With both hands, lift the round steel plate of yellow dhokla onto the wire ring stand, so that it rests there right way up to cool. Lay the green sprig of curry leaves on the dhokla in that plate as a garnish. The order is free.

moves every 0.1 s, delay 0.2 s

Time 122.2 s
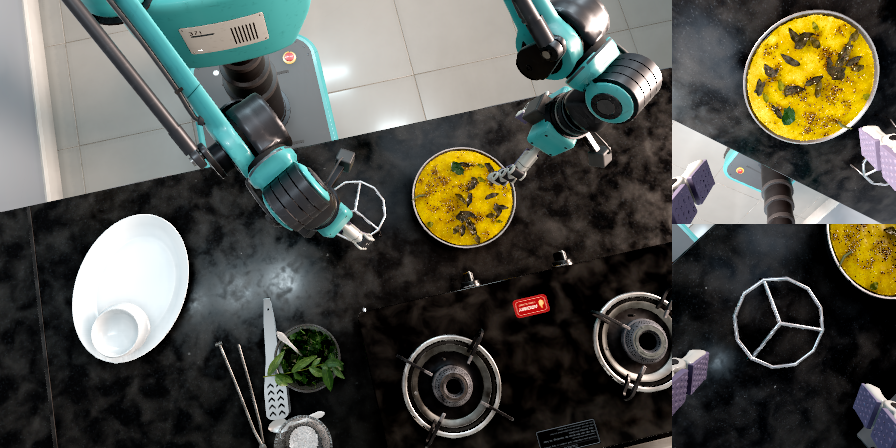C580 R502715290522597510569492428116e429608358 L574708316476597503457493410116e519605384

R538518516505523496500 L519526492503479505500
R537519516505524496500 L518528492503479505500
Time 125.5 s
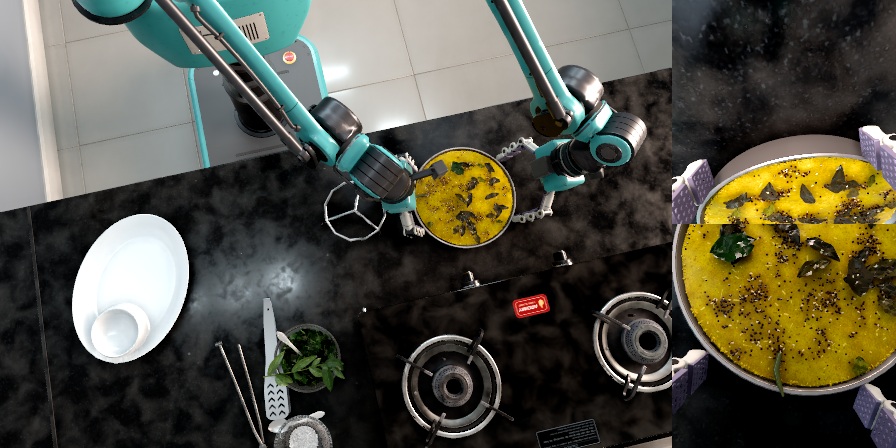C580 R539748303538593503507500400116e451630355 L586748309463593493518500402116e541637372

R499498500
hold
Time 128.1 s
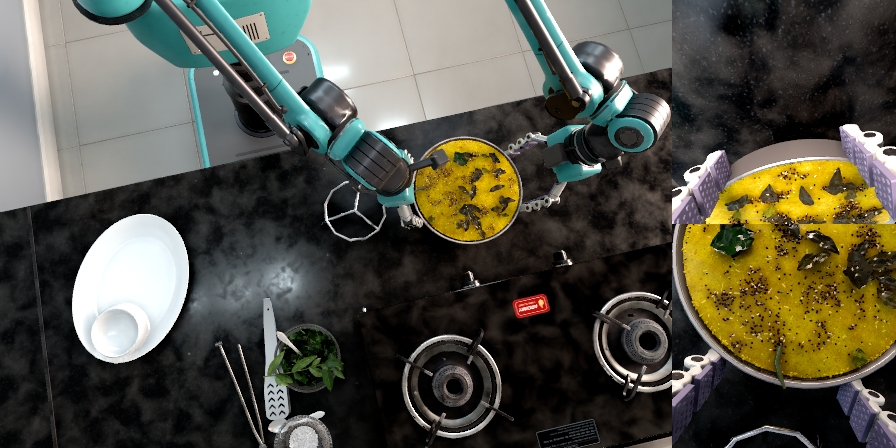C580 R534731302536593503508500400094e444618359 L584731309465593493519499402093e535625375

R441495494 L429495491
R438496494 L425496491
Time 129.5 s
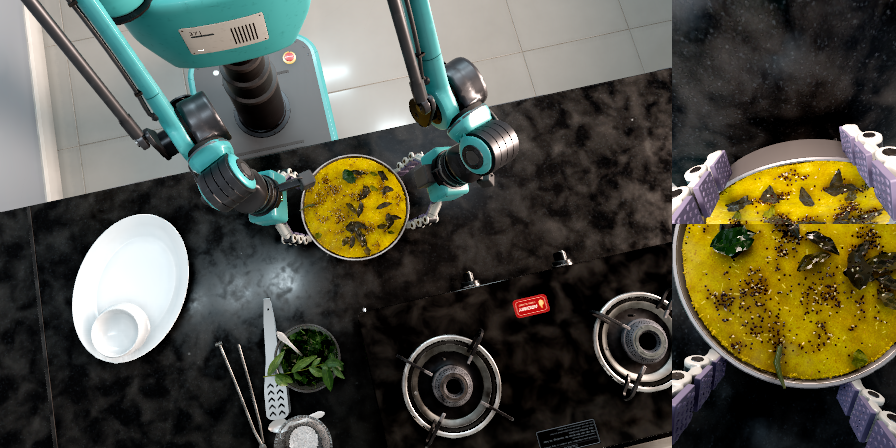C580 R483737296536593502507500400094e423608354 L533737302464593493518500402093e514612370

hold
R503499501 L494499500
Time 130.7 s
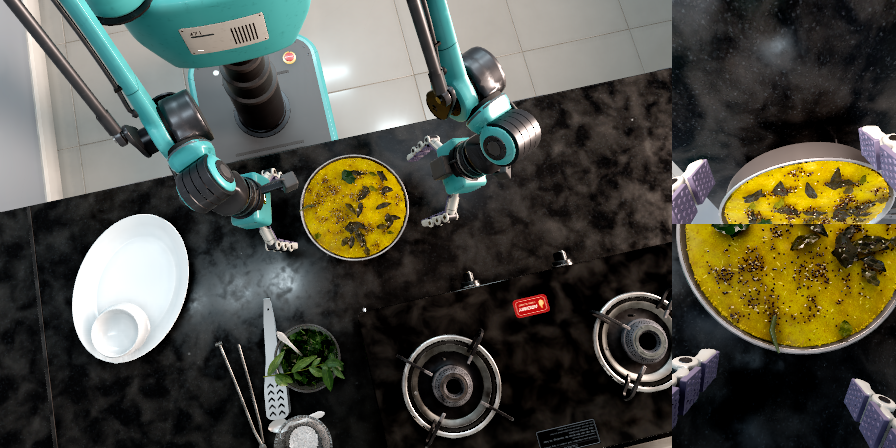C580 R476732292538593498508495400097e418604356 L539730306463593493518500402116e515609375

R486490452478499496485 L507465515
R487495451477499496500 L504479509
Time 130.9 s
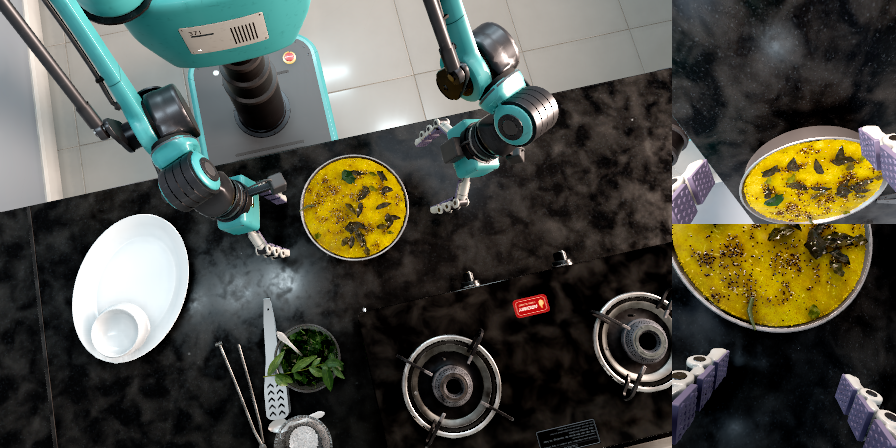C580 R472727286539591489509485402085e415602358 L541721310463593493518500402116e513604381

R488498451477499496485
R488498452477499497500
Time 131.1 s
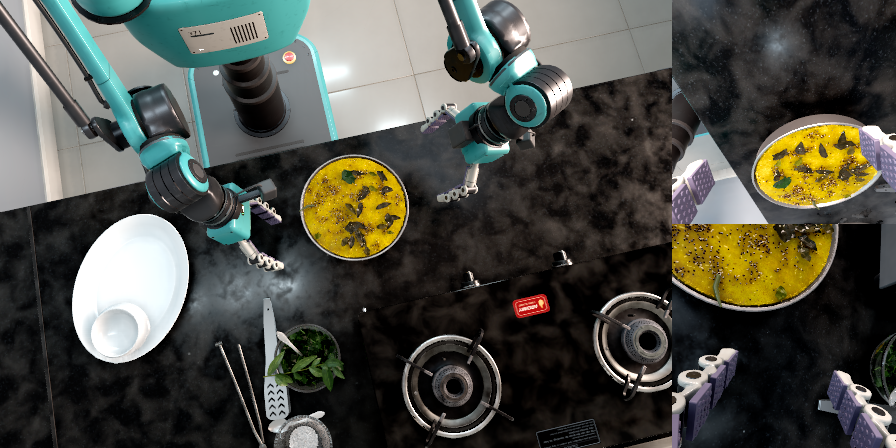C580 R470725278541588478509472404073e413601358 L543714313463593493518500402116e511600385

R488498453477499497486
R488498453477499497500
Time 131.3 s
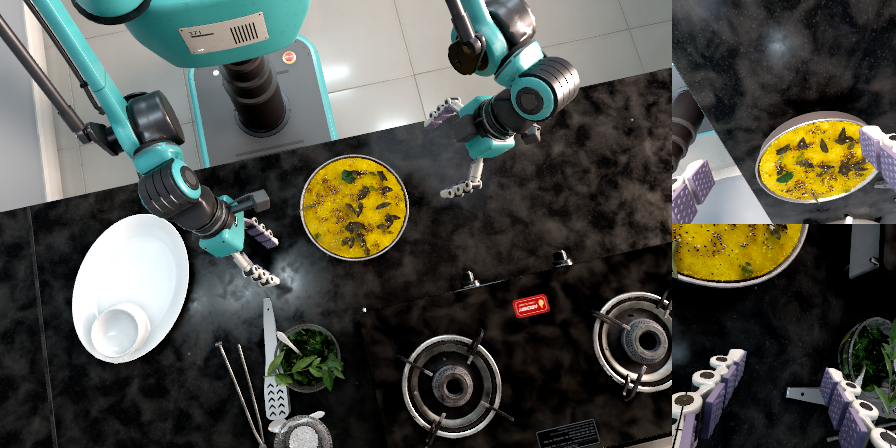C580 R468725269543584467509460409060e413603356 L544712314463593493518500402116e510600386

R487499453476499496486
R487499453477499496500
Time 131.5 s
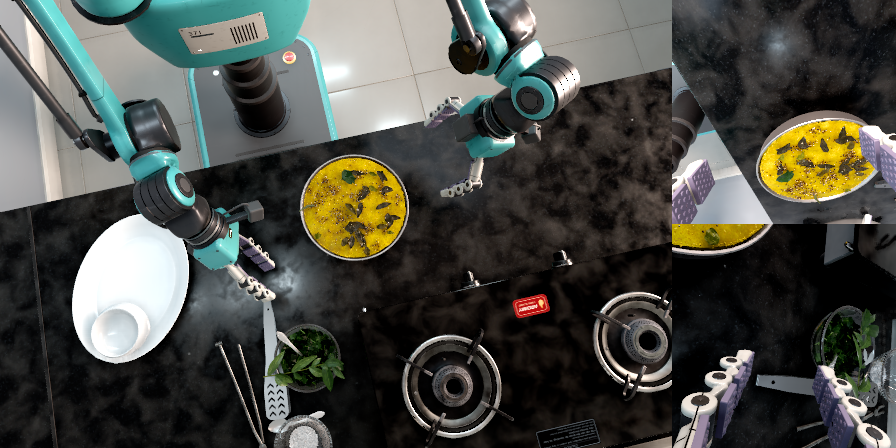C580 R466725261545578457509448415047e412605353 L544712314463593493518500402116e510599386

R487498455478499497492
R490498462481499498500
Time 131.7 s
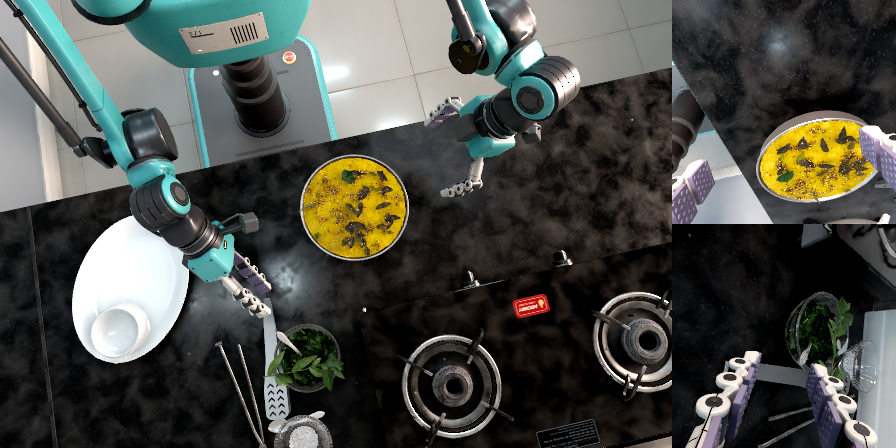C580 R464725253547571447508437423035e412608349 L544712314463593493518500402116e510599386

R492498471485499498500
R495498483
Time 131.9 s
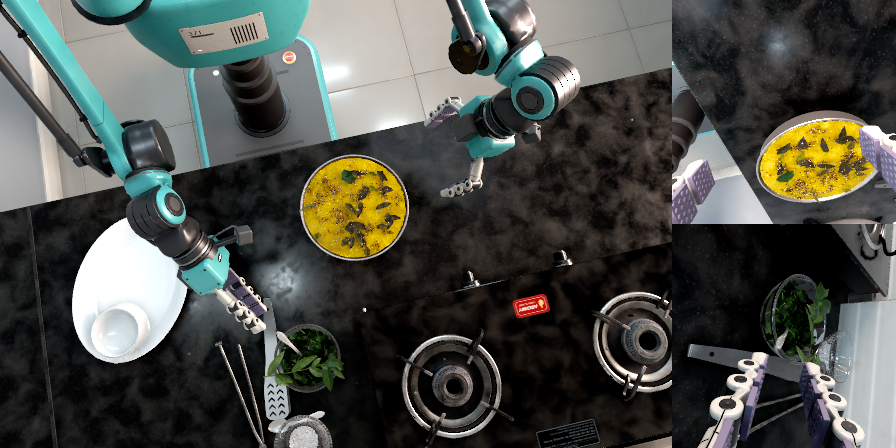C580 R462725245549563439508427432028e412612344 L544712314463593493518500402116e510599386

R496498492496500499500
R498498498
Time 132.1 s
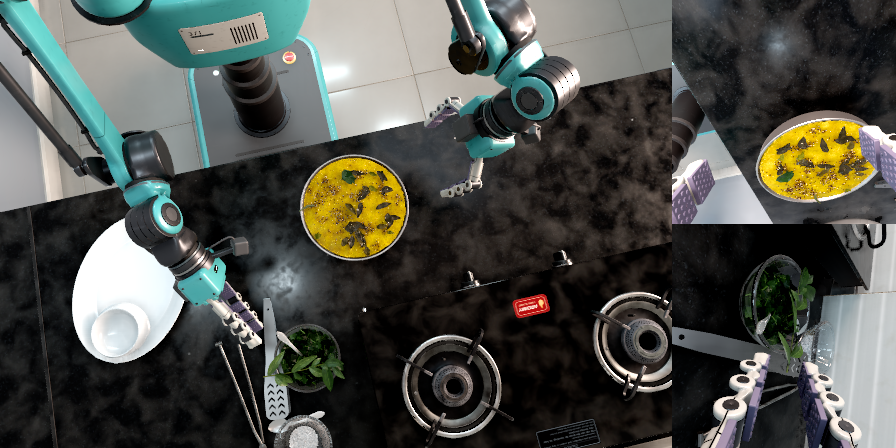C580 R461725239550556434507421439028e411615341 L544712314463593493518500402116e510599386

hold
hold
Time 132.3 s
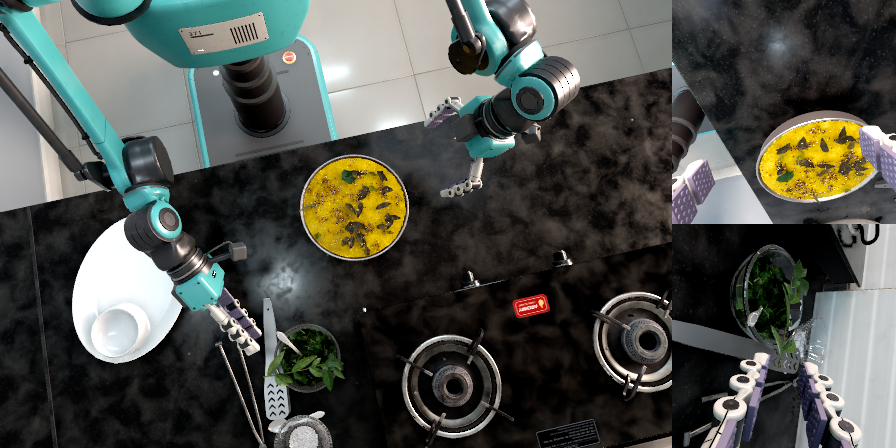C580 R460725237550553432507419442028e411616340 L544712314463593493518500402116e510599386

hold
R499505497495501500500
R500511491489502499495
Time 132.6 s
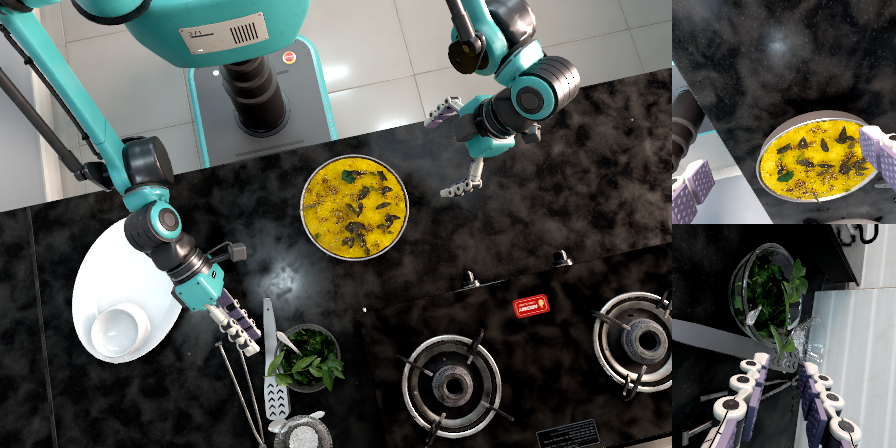C580 R460725237550553432507419442028e411617339 L544712314463593493518500402116e510599386

R500519485483503499500
R501523482480503498494
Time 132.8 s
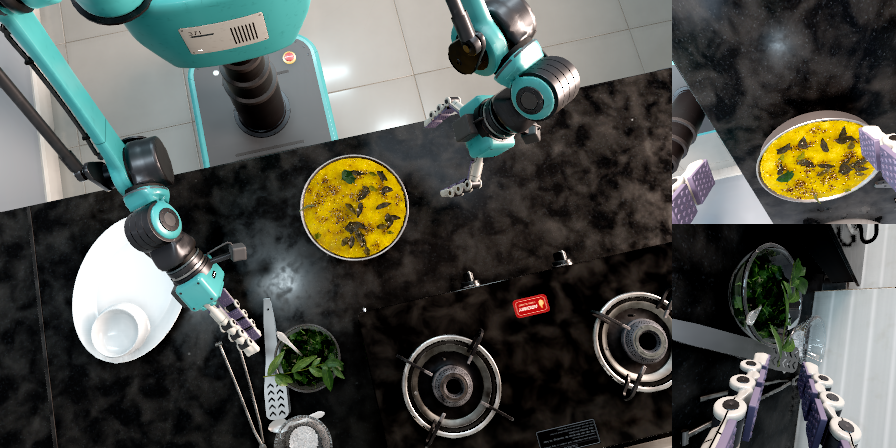C580 R460725237550553431507418443028e411617339 L544712314463593493518500402116e510599386

R503524480478503498500
R506520479477502498500
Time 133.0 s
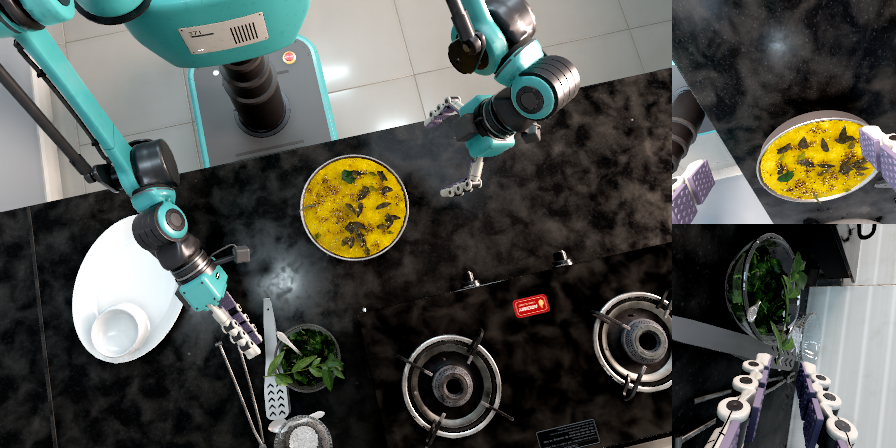C580 R460728235549546426505414450023e413622335 L544712314463593493518500402116e510599386

R511514477478501498500
R514509476479500498500
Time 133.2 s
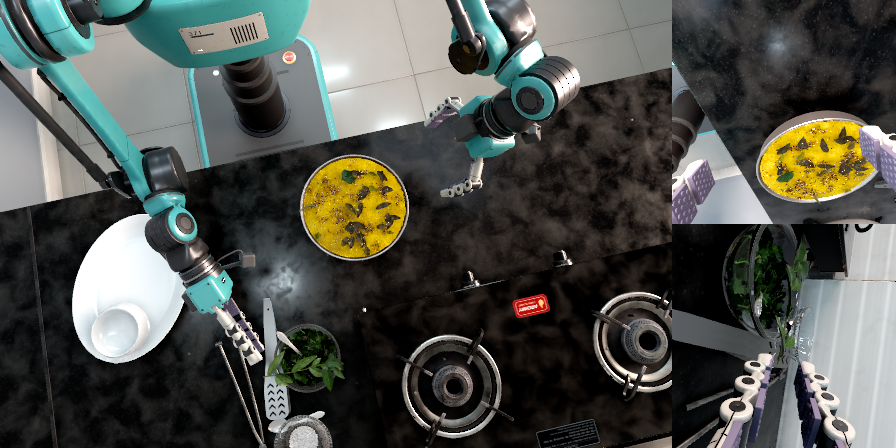C580 R461732231548536420504408461021e415631330 L544712314463593493518500402116e510599386

R514505477484500498500
R513503479490500499500
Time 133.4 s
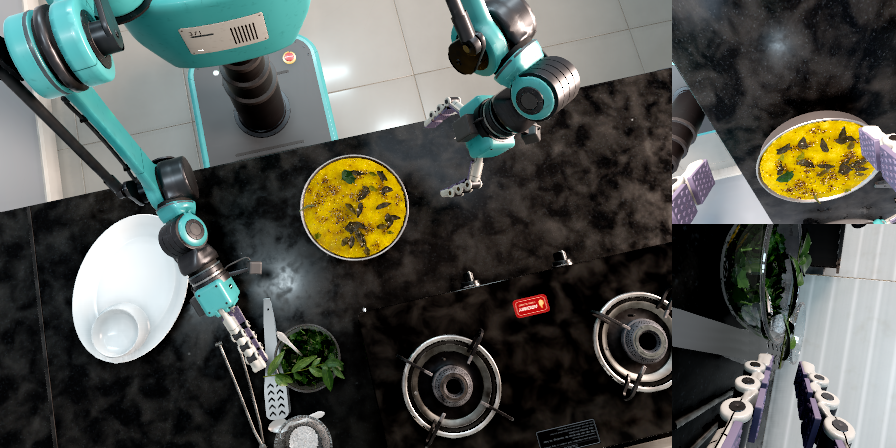C580 R463735227548524416503404474021e417641326 L544712314463593493518500402116e510599386

R510500484
R507499489
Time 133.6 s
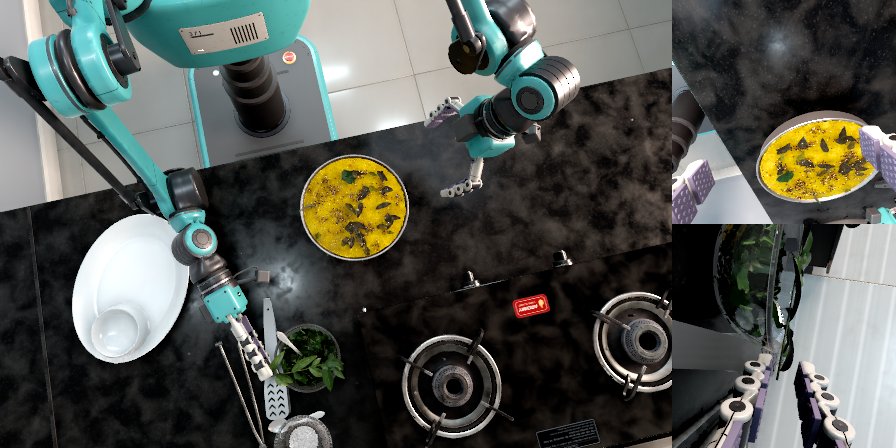C580 R466737223549514414501401484021e419649324 L544712314463593493518500402116e510599386

R503498494
hold
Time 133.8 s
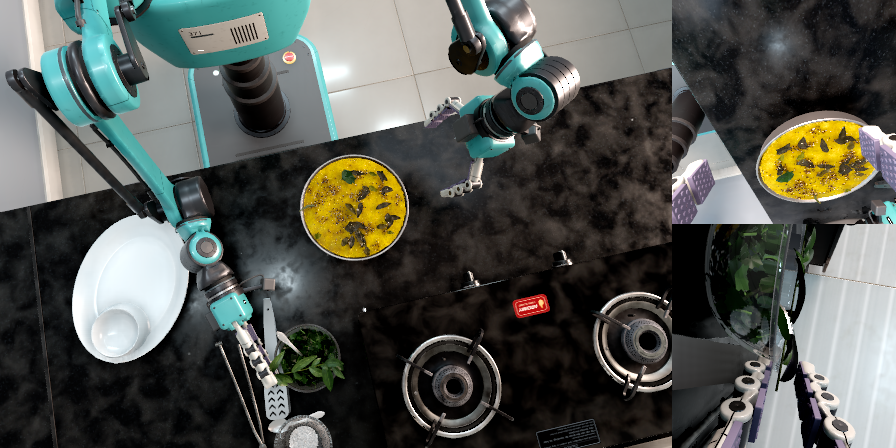C580 R468737220549511413501401488021e420652323 L544712314463593493518500402116e510599386

hold
R499498501499500500487
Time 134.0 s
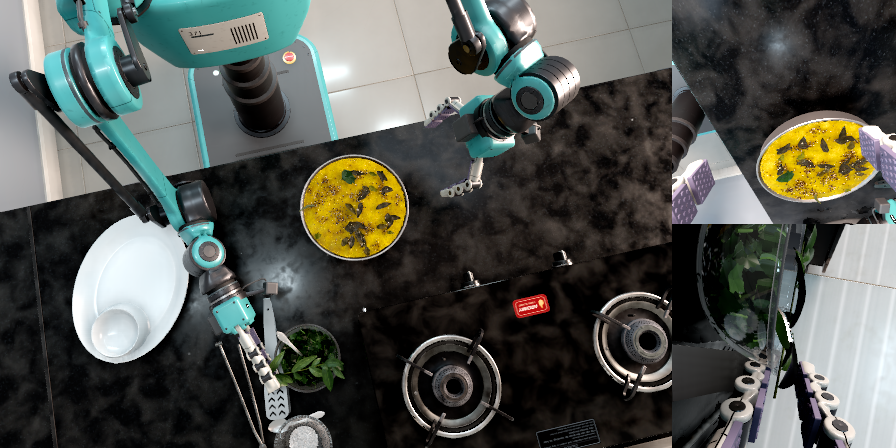C580 R469737218549511413501401488021e420653323 L544712314463593493518500402116e510599386

hold
hold
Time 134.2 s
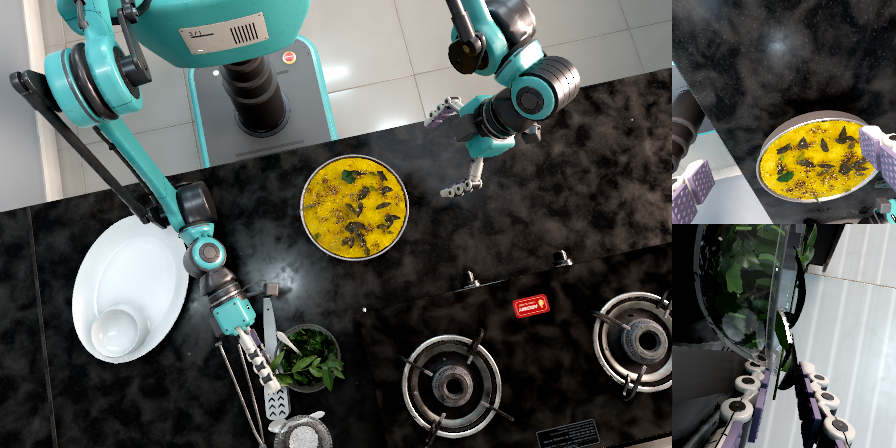C580 R469737218549511413501401488021e420653323 L544712314463593493518500402116e510599386

hold
hold
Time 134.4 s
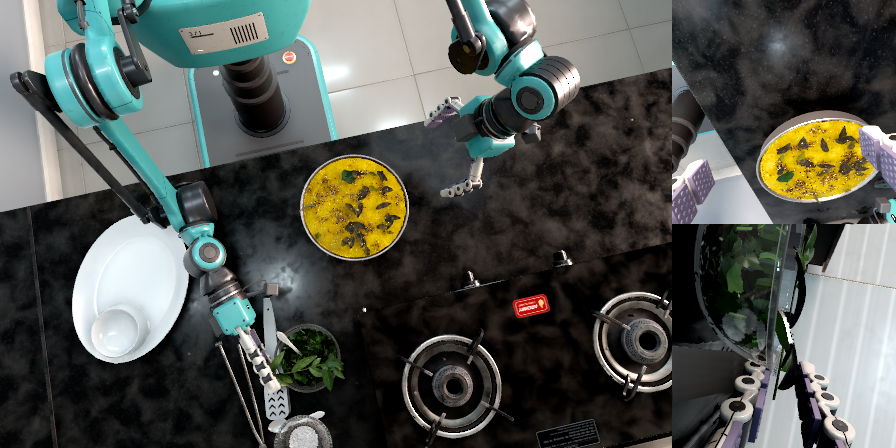C580 R469737218549510413501401489020e420653323 L544712314463593493518500402116e510599386

hold
R499497500
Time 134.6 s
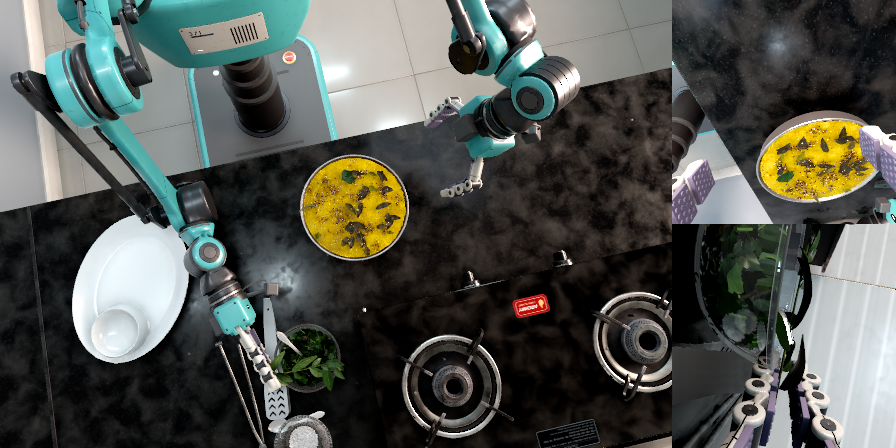C580 R469737218549510413501401489009e420653323 L544712314463593493518500402116e510599386

R499493500
R499487501
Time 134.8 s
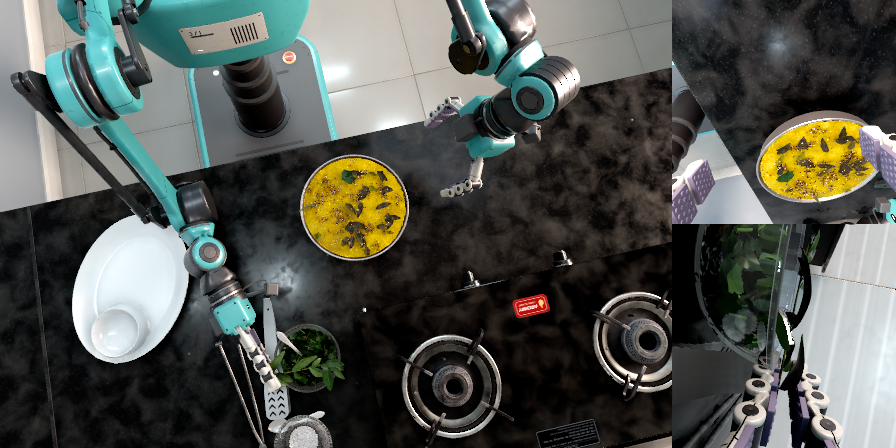C580 R469737218549510413501401489009e420653323 L544712314463593493518500402116e510599386

R498484501
R498483501
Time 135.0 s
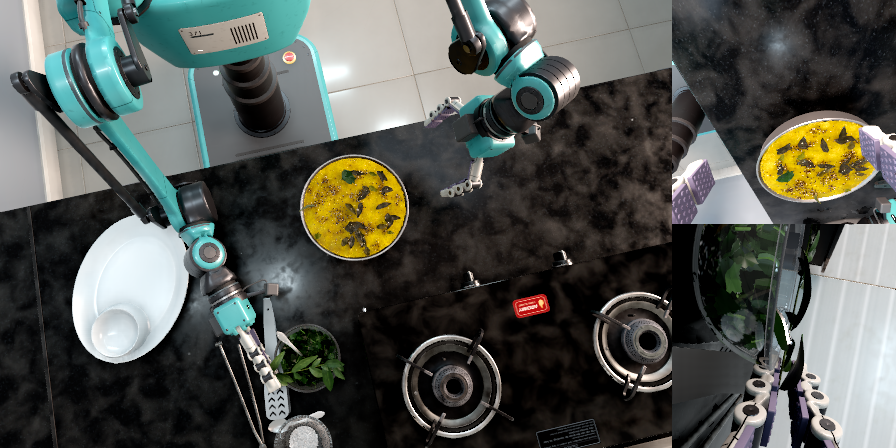C580 R469737218549510413501401489008e420653323 L544712314463593493518500402116e510599386

R498487501
hold
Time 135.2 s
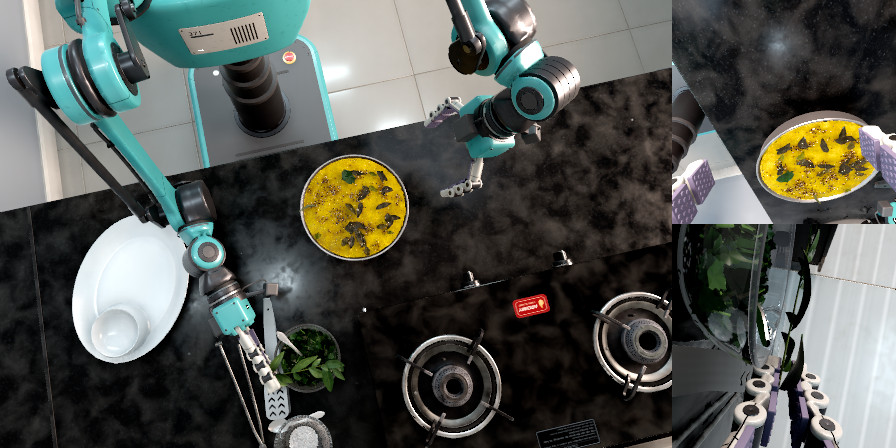C580 R469735218549510413501401489008e420650324 L544712314463593493518500402116e510599386

hold
hold
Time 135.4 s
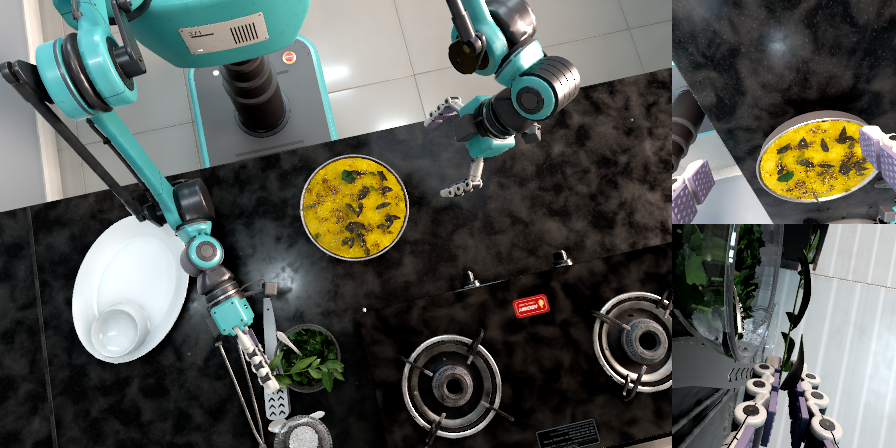C580 R469732218549510413502401489008e420648324 L544712314463593493518500402116e510599386

hold
R501492503500498500500
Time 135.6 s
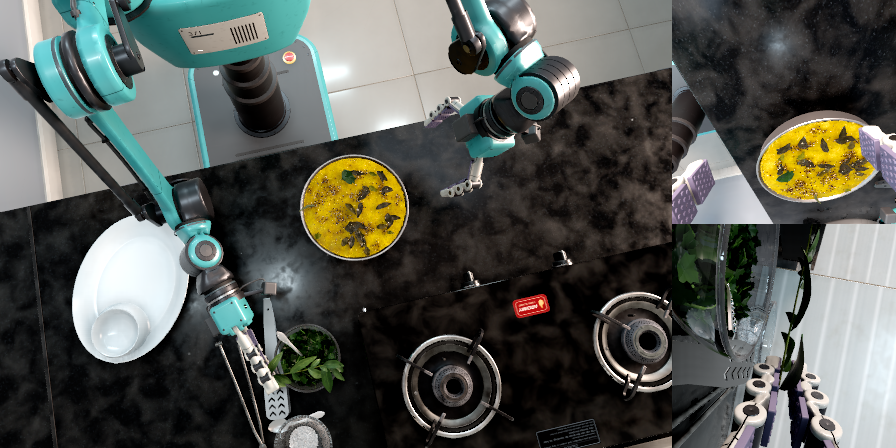C580 R469732218549510413501401489008e420648324 L544712314463593493518500402116e510599386

R503485507500496500500
R506474514499493501500
R510468522499489501500
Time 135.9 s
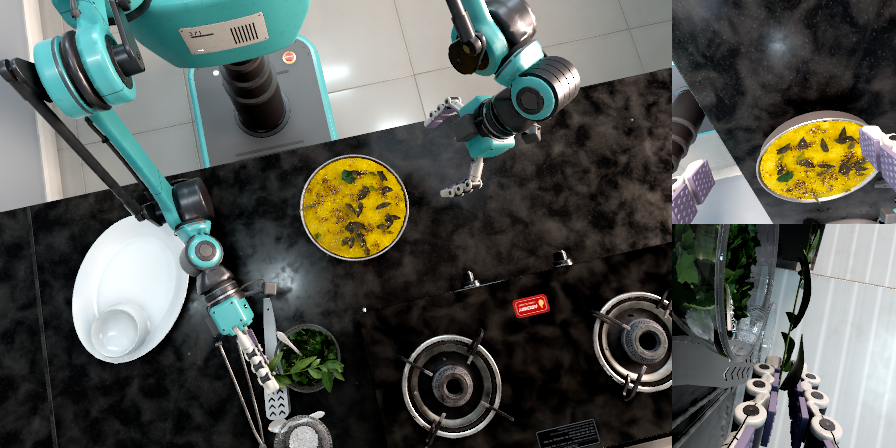C580 R469731218549510413501401489008e420648325 L544712314463593493518500402116e510599386

R514469530498485502500
R518475536497481503500
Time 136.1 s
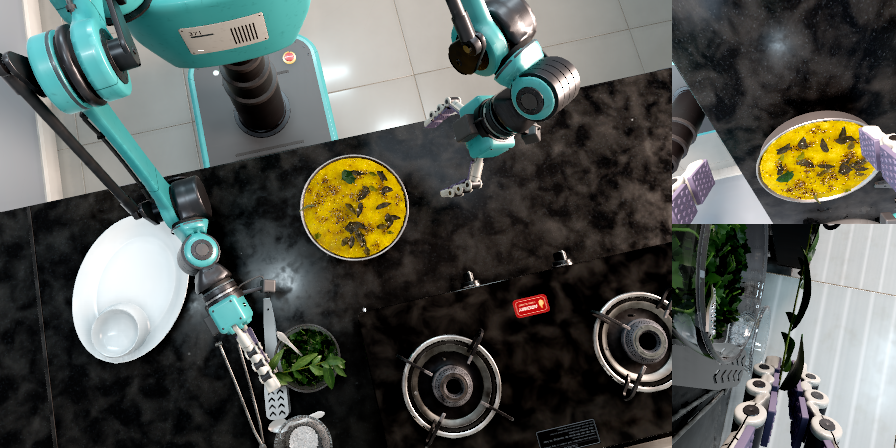C580 R470728220552511415502401489008e419644325 L544712314463593493518500402116e510599386

R520482540497478503500
R521486542497476503500
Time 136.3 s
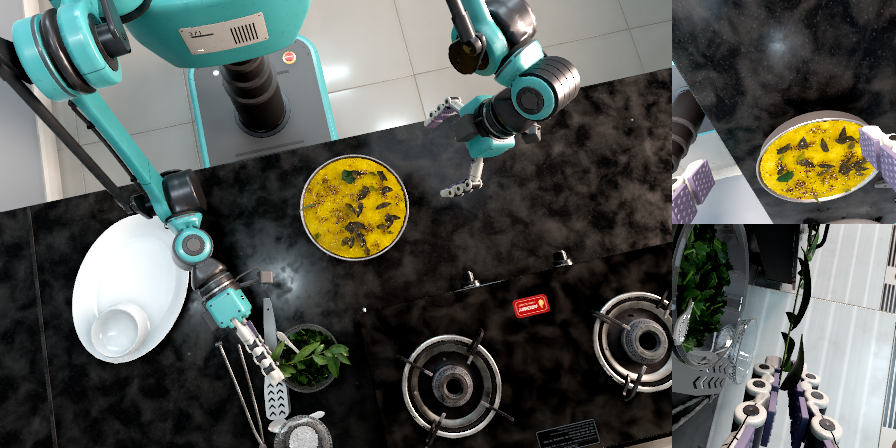C580 R472723224558511419504401490008e418639327 L544712314463593493518500402116e510599386

R521489543497476503500
R521491543496476503500
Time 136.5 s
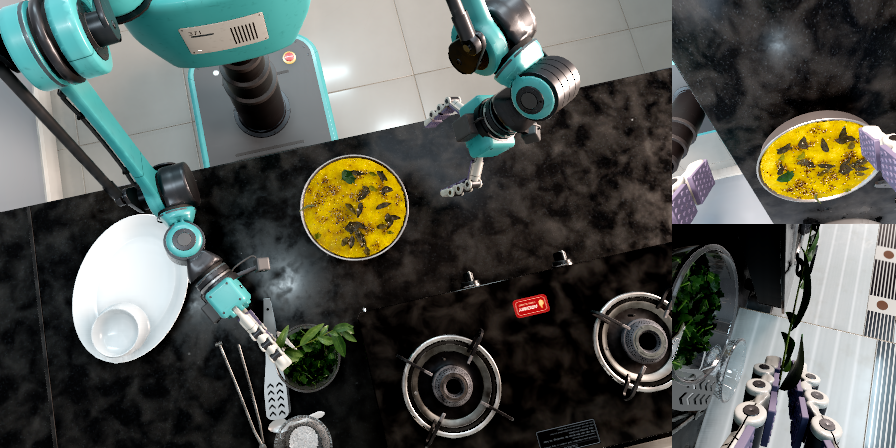C580 R476720231567511426508401492008e416635329 L544712314463593493518500402116e510599386

R522493545497476504500
R522494546497475504500
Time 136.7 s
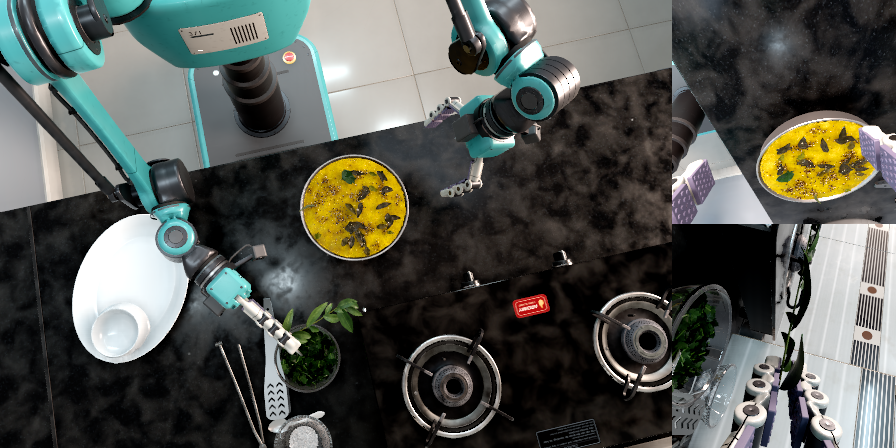C580 R479718237576511436510401495008e415633329 L544712314463593493518500402116e510599386

R524496549497475504500
R525498552497476504500
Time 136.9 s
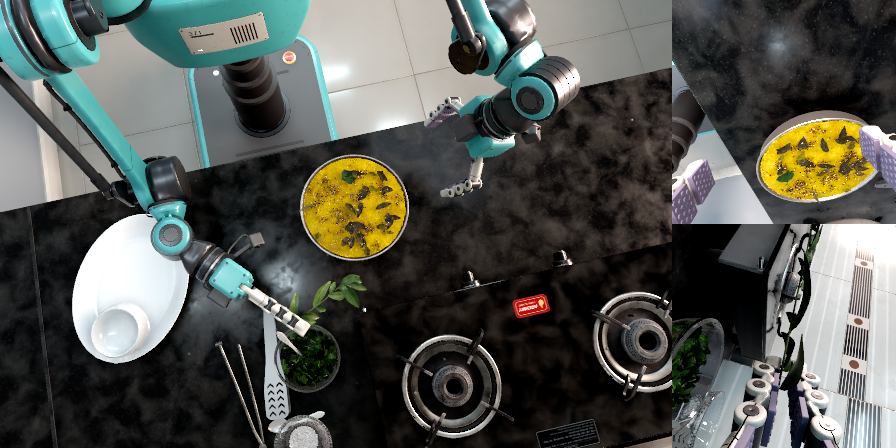C580 R483717245584512446513401498008e414632330 L544712314463593493518500402116e510599386

R527501555497476504500
R527504557497476504500
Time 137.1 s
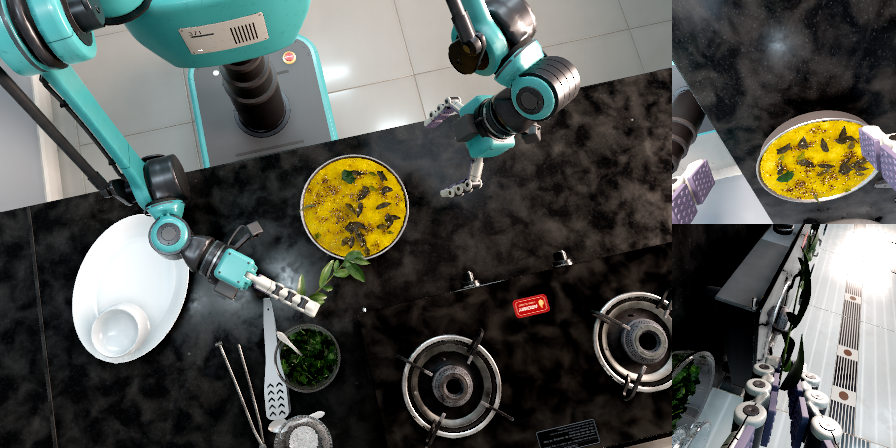C580 R487716252590513458515401502008e414630330 L544712314463593493518500402116e510599386

R527508556498477503500
R524513551498480503500
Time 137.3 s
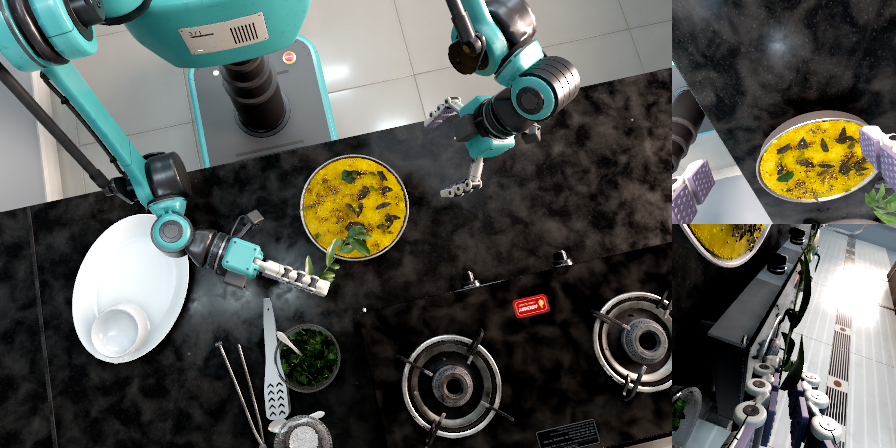C580 R492716261594515470517402506008e415629331 L544712314463593493518500402116e510599386

R518518538499485502500
R511522525
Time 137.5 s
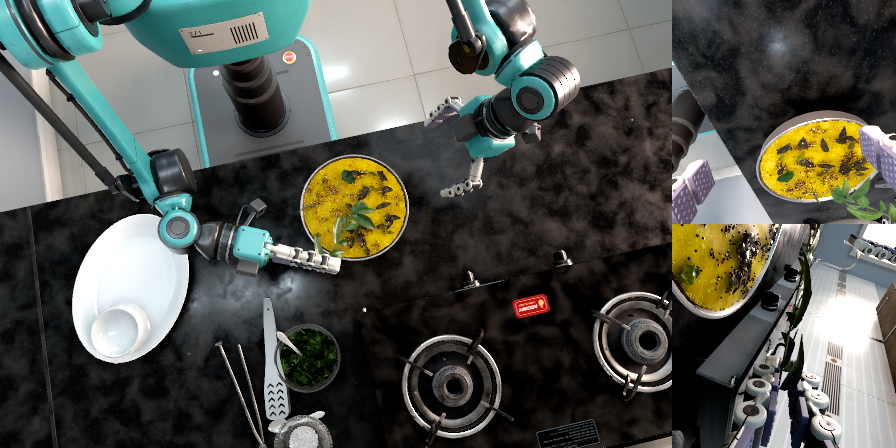C580 R497717271597516483518402510008e417629332 L544712314463593493518500402116e510599386

R504521512500495501500
R501517506500498500506
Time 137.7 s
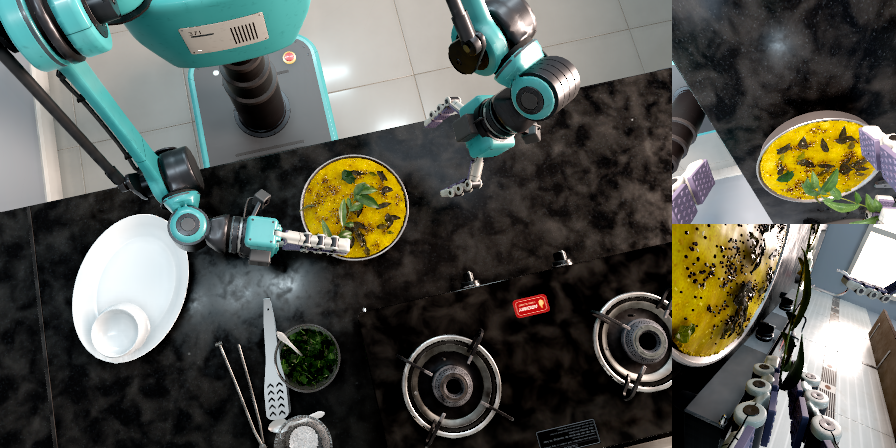C580 R500720278598518492518403512008e419631332 L544712314463593493518500402116e510599386

R500510503
hold
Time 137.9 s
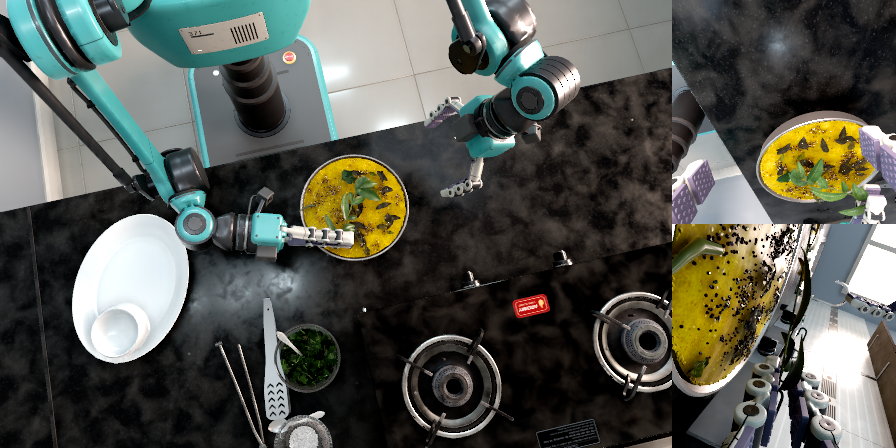C580 R502724280598518495518403513008e421634331 L544712314463593493518500402116e510599386

R499500501
hold
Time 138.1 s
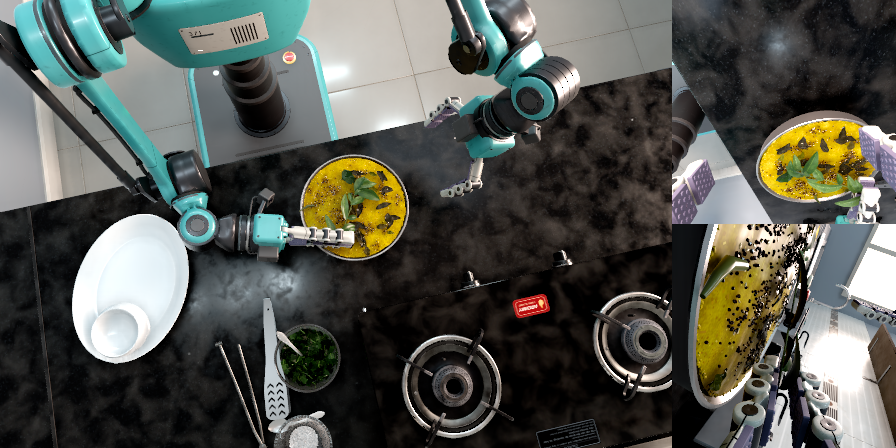C580 R502727281598518496518403513014e421636330 L544712314463593493518500402116e510599386

hold
R496498493
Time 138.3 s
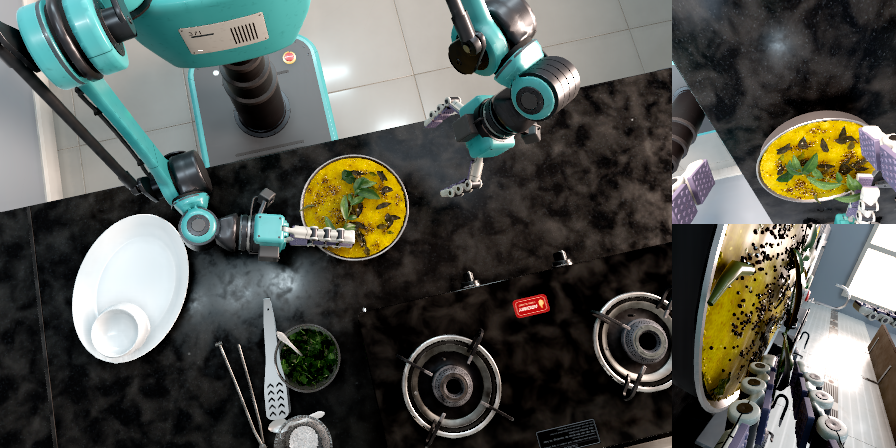C580 R502727281598518496518403513014e421637329 L544712314463593493518500402116e510599386

R493497485500500500506
R488494478
R484487477500500500532
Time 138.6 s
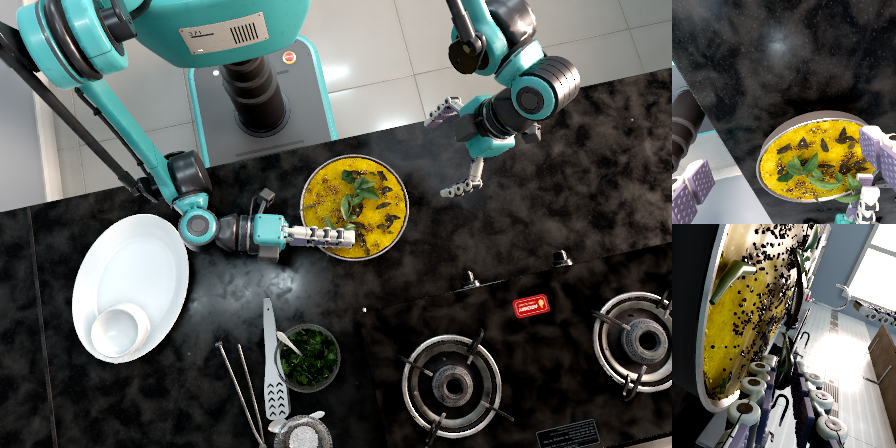C580 R502727281598518496518403513014e421637329 L544712314463593493518500402116e510599386

R477472481
R472458488500500500538
